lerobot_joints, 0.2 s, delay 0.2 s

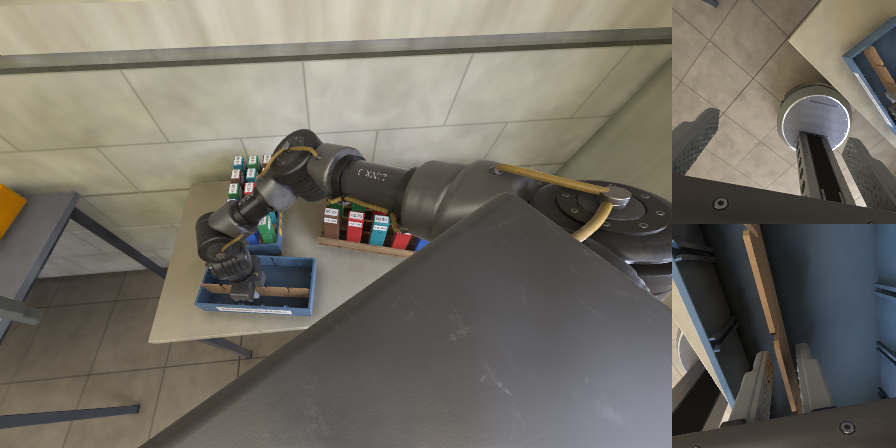R joints 70 -7 -117 72 -61 -12 118, 442 12 881, 0 0 -100, 79 -61 0, 22. L joints 127 48 -123 126 -73 18 164, 430 330 1237, 0 0 -100, 0 -100 0, 110. Torso joints 937. Base. Head -35 57. Camera 107 -39 1619, 44 -31 -84, -57 -82 0
{"right_j1.pos": 70.0, "right_j2.pos": -6.7, "right_j3.pos": -116.9, "right_j4.pos": 71.9, "right_j5.pos": -61.0, "right_j6.pos": -11.7, "right_j7.pos": 117.7, "right_grip.pos": 20, "left_j1.pos": 127.3, "left_j2.pos": 47.7, "left_j3.pos": -122.5, "left_j4.pos": 126.0, "left_j5.pos": -72.9, "left_j6.pos": 17.5, "left_j7.pos": 163.8, "left_grip.pos": 100, "t1.pos": 937.0, "forward.pos": 0.0, "left.pos": 0.0, "turn_left.pos": 0.0, "pan.pos": -34.7, "tilt.pos": 57.3}

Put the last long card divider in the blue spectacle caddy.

{"right_j1.pos": 72.0, "right_j2.pos": -6.3, "right_j3.pos": -117.0, "right_j4.pos": 74.6, "right_j5.pos": -61.6, "right_j6.pos": -11.0, "right_j7.pos": 119.8, "right_grip.pos": 20, "left_j1.pos": 127.5, "left_j2.pos": 47.8, "left_j3.pos": -122.5, "left_j4.pos": 126.0, "left_j5.pos": -73.0, "left_j6.pos": 17.7, "left_j7.pos": 163.8, "left_grip.pos": 100, "t1.pos": 935.9, "forward.pos": 0.0, "left.pos": 0.0, "turn_left.pos": 0.0, "pan.pos": -34.6, "tilt.pos": 57.3}
